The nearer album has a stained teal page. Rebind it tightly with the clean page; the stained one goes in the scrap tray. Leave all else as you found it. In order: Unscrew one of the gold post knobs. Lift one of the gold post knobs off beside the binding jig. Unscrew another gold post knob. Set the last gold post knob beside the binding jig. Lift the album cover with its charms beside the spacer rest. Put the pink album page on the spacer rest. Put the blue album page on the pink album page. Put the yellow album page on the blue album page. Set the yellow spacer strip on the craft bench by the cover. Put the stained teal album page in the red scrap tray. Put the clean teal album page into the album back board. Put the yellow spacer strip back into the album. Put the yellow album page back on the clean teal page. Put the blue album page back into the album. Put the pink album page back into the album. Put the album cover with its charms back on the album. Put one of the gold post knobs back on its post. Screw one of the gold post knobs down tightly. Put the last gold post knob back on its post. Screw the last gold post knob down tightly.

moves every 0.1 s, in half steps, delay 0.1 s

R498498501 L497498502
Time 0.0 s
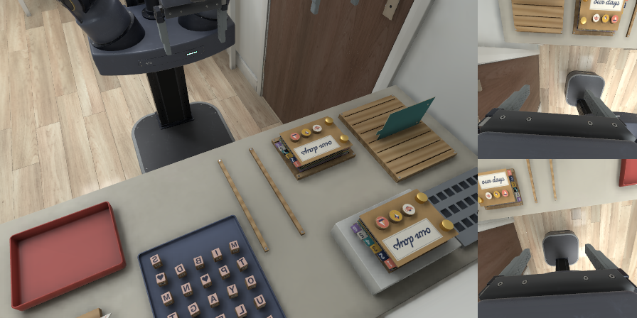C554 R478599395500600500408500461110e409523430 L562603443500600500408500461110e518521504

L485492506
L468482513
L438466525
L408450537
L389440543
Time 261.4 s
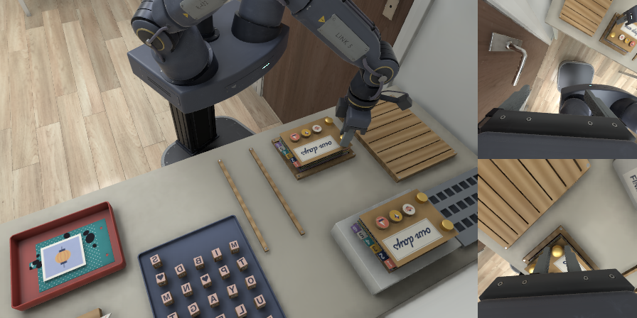C554 R570654376500600500491500400028e508547379 L576581468500600500430500428110e526522529

R497498499500378500500
R498500501500378500500
R498500501500378500500
R498500501501376502500
R498498501500376500500
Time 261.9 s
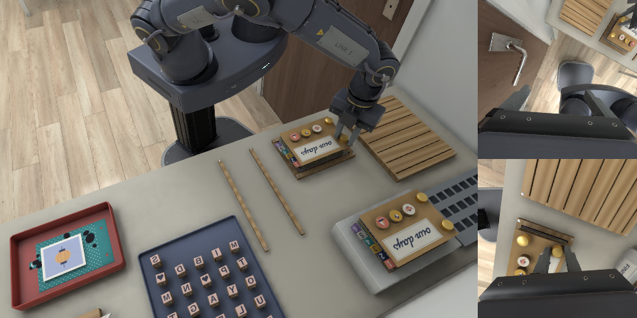C554 R570654376500600500584500446028e504552370 L576581468500600500430500428110e526522529

R498498501500378500500
R498498501500376500500
R497500499500384500500
R497500499500426500500
R498498501500470500500
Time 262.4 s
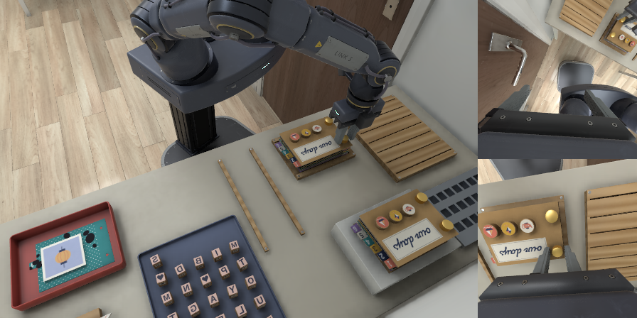C554 R569654376500600500588500548028e502559363 L576581468500600500430500428110e526522529

hold
hold
R498500501500500500487
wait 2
R497498499
hold
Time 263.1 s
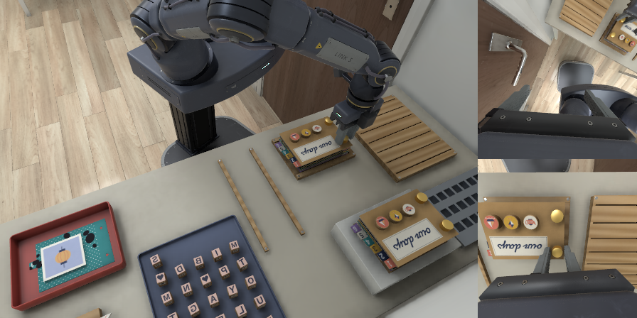C554 R570654376500600500587500550020e502559363 L576581468500600500430500428110e526522529

hold
R498498501500502500492
R498498501500510500500
R498498501500526500500
R498498501500564500500
R498498501499600498500e506484515
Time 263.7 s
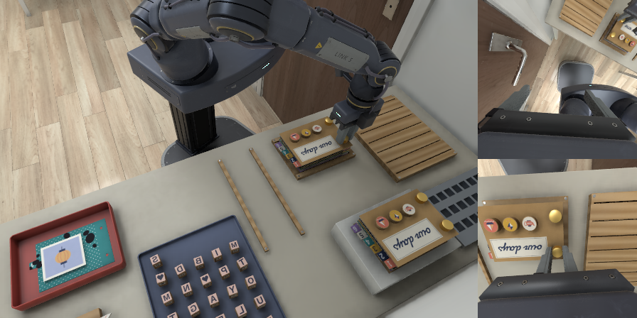C554 R570654376500600500590500543020e502558363 L576581468500600500430500428110e526522529

R498498501499620498500
R497498499500626500500
R498498501500624500500
R498498501499624498500
R498498501499626498500
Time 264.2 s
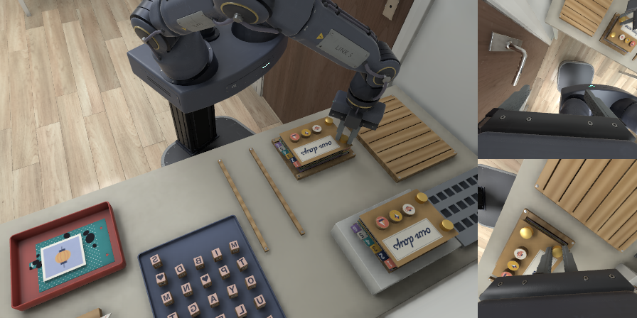C554 R570654376500600500585500448020e504553369 L576581468500600500430500428110e526522529

R497498499500626500500
R497498499500626500500
R497498499500624500500
R497498499498624501500
R498498501498620501500
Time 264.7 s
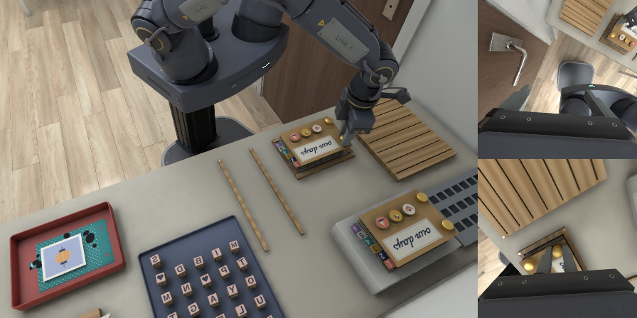C554 R570654376500600500480500402020e508547380 L576581468500600500430500428110e526522529

R498498501499592498500
R498498501499560498500
R497498499500544500500
R497498499500542500500
R498498501500542500500
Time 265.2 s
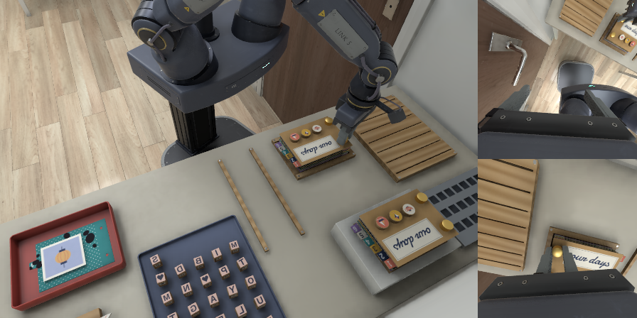C554 R570655376500600500426500433020e510545384 L576581468500600500430500428110e526522529

R498498501500546500500
R498498501500574500500e508498518
R498498501500604500500
R498498501500620500500
R498498501498626501500
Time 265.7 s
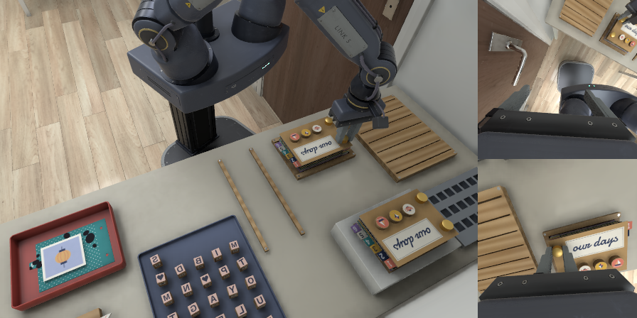C554 R570655376500600500401500485020e512544389 L576581468500600500430500428110e526522529

R498498501498624501500
R498498501500454500500
hold
hold
hold
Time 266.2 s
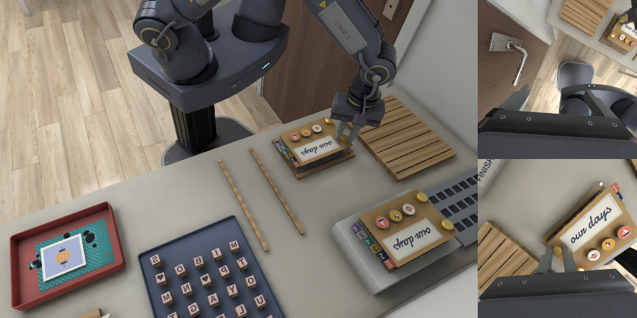C554 R570655377499600500401499515020e513544393 L576581468500600500430500428110e526522529

hold
R497498499500516500490
R497498499500534500500
R497498499499556498500
R497498499499574498500
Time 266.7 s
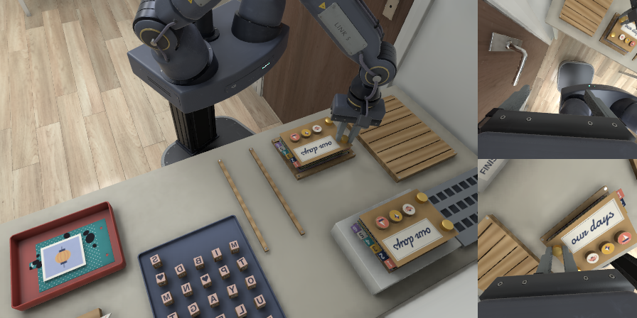C554 R570655376499600500402499519020e513544393 L576581468500600500430500428110e526522529

R497500499500584500500
R497500499500580500500
R497498499500552500500
hold
hold
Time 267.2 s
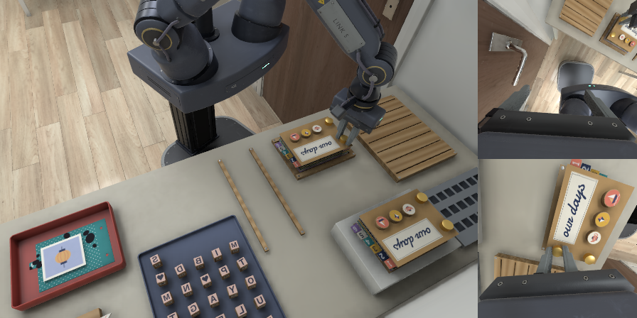C554 R570655376500600500431500572020e516544399 L576581468500600500430500428110e526522529

hold
R498498501500502500520
hold
hold
hold
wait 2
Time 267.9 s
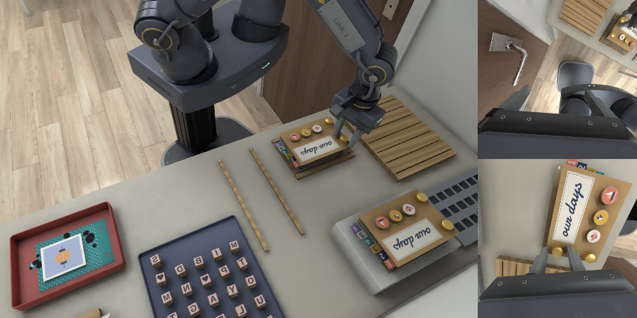C554 R570654376500600500432500574039e516544400 L576581468500600500430500428110e526522529

R497498499
R497492499
R497486499
R498480501
R497466502
R497448502500498500500
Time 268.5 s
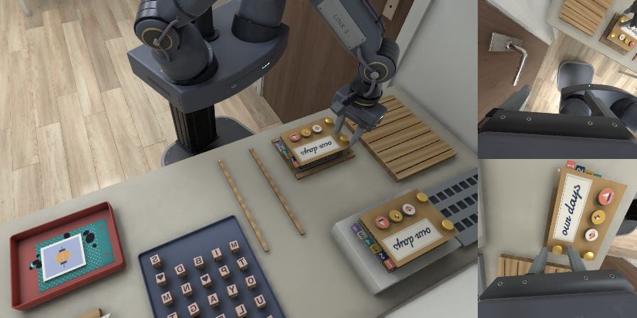C554 R570652376500600500432500574039e515543400 L576581468500600500430500428110e526522529

R481426506500492500500
R455408514500480500500
R427404525499466498500
R404418533500454500500
R391430538500448500500
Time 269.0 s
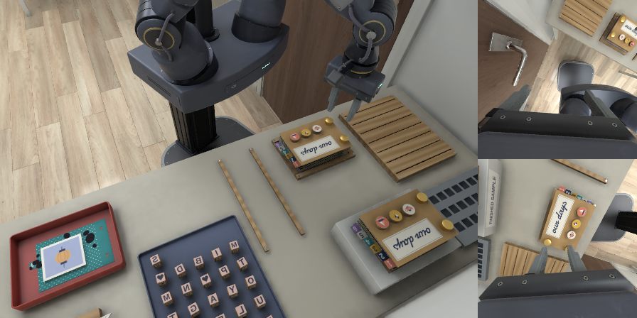C554 R559631380501600500420501561039e501530402 L576581468500600500430500428110e526522529

R389436539500448500500
R393440539500450500500
R405446534501454502500
R425458526501464502500
R446470518499474503500
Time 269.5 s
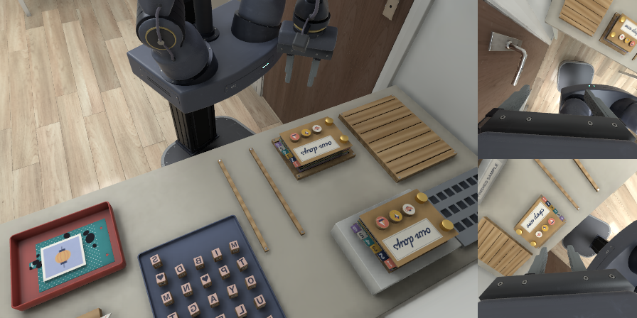C554 R534616389501600500402501522039e470517403 L575581468500600500430500428110e527522529

R467484511499484503500
hold
hold
R500498500
hold
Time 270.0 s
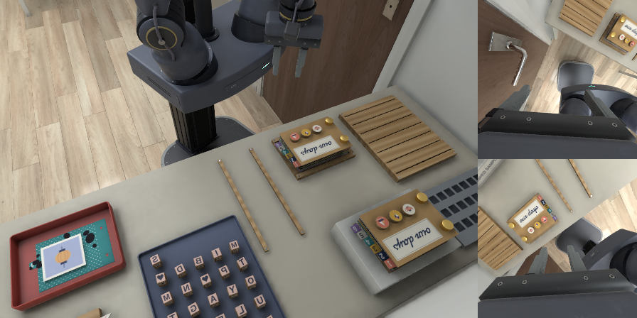C554 R528613391500600500401500512039e461516402 L575581468500600500430500428110e527522529

hold
hold
hold
hold
hold
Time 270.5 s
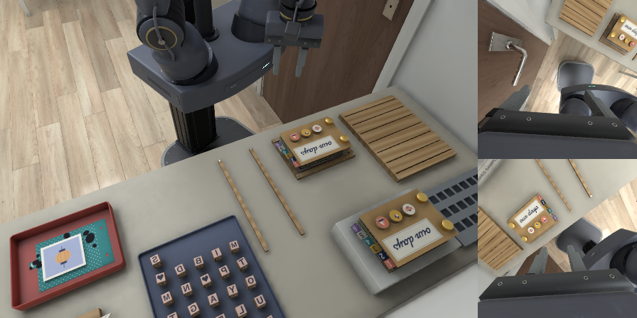C554 R529613391500600500401500513039e461516402 L575581468500600500430500428110e527522529

hold
hold
hold
hold
hold
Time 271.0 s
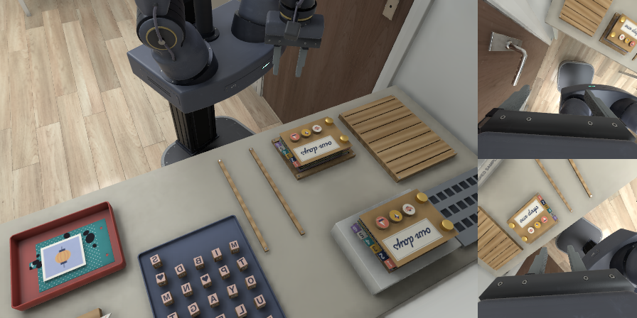C554 R529613391500600500401500513039e461516402 L575581468500600500430500428110e527522529

done
